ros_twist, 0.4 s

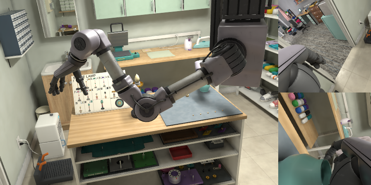R 222 -830 125, -46 -34 -82, 49 -87 8, 32, tips 15 14 112, 24 78 113, 5 44 70, -11 40 62, -27 38 56. L 593 425 535, 0 0 -100, -100 0 0, 96, tips 15 12 123, 26 -105 124, 5 -106 125, -16 -106 122, -40 -102 103. Base. Camera 27 1156 901, 34 -85 -41, -94 -34 -8

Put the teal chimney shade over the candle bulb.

right_twist: {linear: {x: 0.110, y: 0.126, z: 0.135}, angular: {x: -0.01, y: 0.02, z: 0.09}}
right_gripper: {position: 0.017}
right_thumb: {thumb_x: 0.000, thumb_y: 0.000, thumb_z: 0.000}
right_index: {index_x: 0.000, index_y: 0.000, index_z: 0.000}
right_middle: {middle_x: 0.000, middle_y: 0.000, middle_z: -0.007}
right_ring: {ring_x: 0.000, ring_y: 0.003, ring_z: -0.006}
right_little: {little_x: 0.000, little_y: 0.000, little_z: -0.004}
left_twist: {linear: {x: 0.000, y: 0.000, z: 0.000}, angular: {x: 0.00, y: 0.00, z: 0.00}}
left_gripper: {position: 0.096}
left_thumb: {thumb_x: 0.000, thumb_y: 0.000, thumb_z: 0.000}
left_index: {index_x: 0.000, index_y: 0.000, index_z: 0.000}
left_middle: {middle_x: 0.000, middle_y: 0.000, middle_z: 0.000}
left_ring: {ring_x: 0.000, ring_y: 0.000, ring_z: 0.000}
left_little: {little_x: 0.000, little_y: 0.000, little_z: 0.000}
cmd_vel: {linear: {x: 0.000, y: 0.000}, angular: {z: 0.000}}
